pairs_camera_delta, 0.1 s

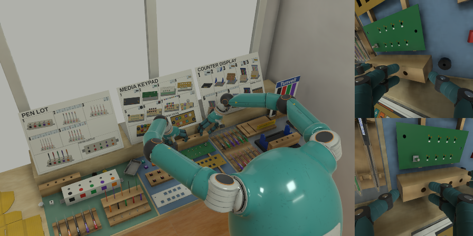R 154 77 1808, -43 72 55, -79 -1 -61, 50, tips 0 -34 146, 12 33 147, -12 33 147. L 9 122 1749, 38 43 82, -88 43 18, 49, tips 0 34 145, 12 -33 147, -12 -32 146. Base. Camera 1259, 0 -78 -63

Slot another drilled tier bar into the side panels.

R: position x=+0 y=+1 z=+1 rotation rx=+0.0 ry=+0.1 rz=+0.0 grip=-1 thumb thumb_x=+0 thumb_y=+0 thumb_z=+0 index index_x=+0 index_y=+0 index_z=+0 middle middle_x=+0 middle_y=+0 middle_z=+0 | L: position x=+0 y=+1 z=+1 rotation rx=-0.1 ry=-0.1 rz=+0.0 grip=+1 thumb thumb_x=+0 thumb_y=+0 thumb_z=+0 index index_x=+0 index_y=+1 index_z=+0 middle middle_x=+0 middle_y=+0 middle_z=+0 | base forward=+0 left=+0 turn_left=+0.0
